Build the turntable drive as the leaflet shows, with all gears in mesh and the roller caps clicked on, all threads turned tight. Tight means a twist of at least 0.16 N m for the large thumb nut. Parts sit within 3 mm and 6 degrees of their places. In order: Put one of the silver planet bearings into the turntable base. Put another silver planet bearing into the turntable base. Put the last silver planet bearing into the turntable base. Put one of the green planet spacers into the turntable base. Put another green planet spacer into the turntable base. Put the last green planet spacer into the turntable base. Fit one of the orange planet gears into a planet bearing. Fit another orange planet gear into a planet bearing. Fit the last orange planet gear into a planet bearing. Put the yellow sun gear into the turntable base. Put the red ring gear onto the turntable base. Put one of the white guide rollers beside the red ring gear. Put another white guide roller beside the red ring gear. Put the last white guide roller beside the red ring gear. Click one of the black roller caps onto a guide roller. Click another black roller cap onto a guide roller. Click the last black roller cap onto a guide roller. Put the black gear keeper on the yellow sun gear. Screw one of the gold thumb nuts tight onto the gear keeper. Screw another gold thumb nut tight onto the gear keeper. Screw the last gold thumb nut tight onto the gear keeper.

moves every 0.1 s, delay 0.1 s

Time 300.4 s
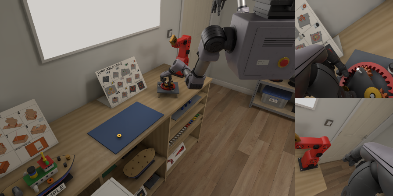C533 R622562622500600500500500600096t515488623i526605624m505606625r484606622l460602603e653576555 L538698609501600501584500446020t519479625i522432626m505457574r489460566l473463559e572645515

L496501476t494490499
L516500477t497488498
L525501491t500497499
L518500509t501501500
L516499519
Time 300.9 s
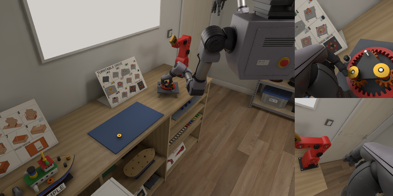C533 R622562621500600500500500600096t515488623i526605624m505606625r484606622l460602603e653576555 L540699599500600500584500446015t514473624i522430626m505457574r489460566l473463559e573649505

L519500520i500505499
L503501521i499510498
L482501521i499509499
L475498509i500501500
L482499492i500499501
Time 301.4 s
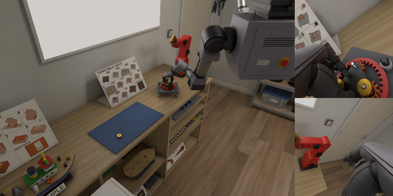C533 R622562622500600500500500600096t515488623i526605624m505606625r484606622l460602603e653576555 L541699610500600500584500446016t515476624i522433625m505457574r489460566l473463559e574644515

L484501482
L483501479t495496499i500498500
L496501476t494490499i500499500
L516500478t497488499
L525501491t500497500
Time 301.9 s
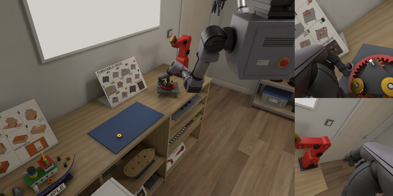C533 R621562622500600500500500600096t515488623i526605624m505606625r484606622l460602603e653576555 L534698602500600500584500446019t514477624i522431626m505457574r489460566l473463559e569647508

L518500508t501501500
L516499519
L519500520i500506499
L503500522i499510498
L482500521i499509498
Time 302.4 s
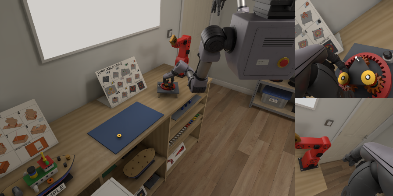C533 R622562622500600500500500600096t515488623i526605624m505606625r484606622l460602603e653576555 L544698605500600500584500446019t515475624i523426626m505457574r489460566l473463559e577647510

L475499508i500501500
L482500491i500498500
L484501482i500498501
L482501480
L496501476t494491499
